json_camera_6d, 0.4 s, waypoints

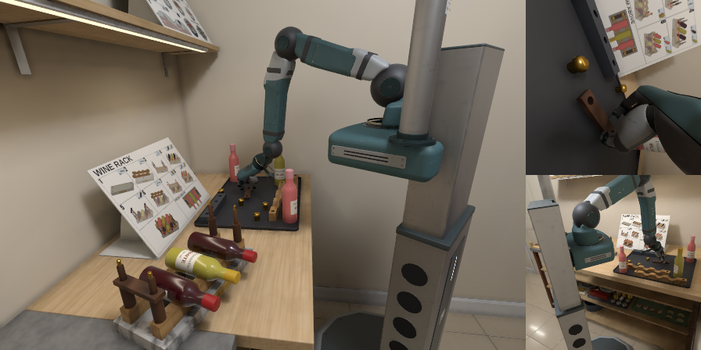R -63 60 1133, 7 71 70, -100 2 7, 9, tips 15 30 123, 16 64 125, 6 44 66. Base. Camera 462, -4 -94 -34
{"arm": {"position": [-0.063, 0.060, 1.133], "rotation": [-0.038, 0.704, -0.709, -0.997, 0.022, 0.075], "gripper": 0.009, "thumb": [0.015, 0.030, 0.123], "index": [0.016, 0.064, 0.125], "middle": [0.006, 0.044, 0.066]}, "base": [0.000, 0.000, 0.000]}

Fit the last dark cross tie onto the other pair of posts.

{"arm": {"position": [-0.056, 0.041, 1.105], "rotation": [-0.028, 0.697, -0.717, -0.998, 0.024, 0.062], "gripper": 0.000, "thumb": [0.016, 0.035, 0.122], "index": [0.016, 0.059, 0.124], "middle": [0.006, 0.045, 0.064]}, "base": [0.000, 0.000, 0.000]}
